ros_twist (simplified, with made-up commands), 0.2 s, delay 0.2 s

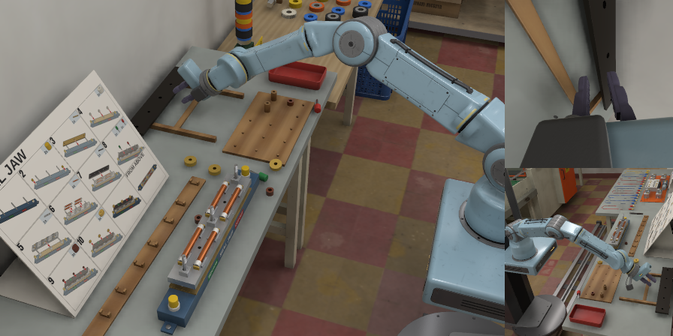R 867 -157 38, 77 0 -64, 64 0 77, 24. Base. Camera 238 1088 1003, 25 -71 -66, -94 -33 0

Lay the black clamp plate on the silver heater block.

twist: {linear: {x: 0.002, y: -0.001, z: -0.003}, angular: {x: 0.01, y: -0.02, z: -0.01}}
gripper: {position: 0.024}
cmd_vel: {linear: {x: 0.000, y: 0.000}, angular: {z: 0.00}}
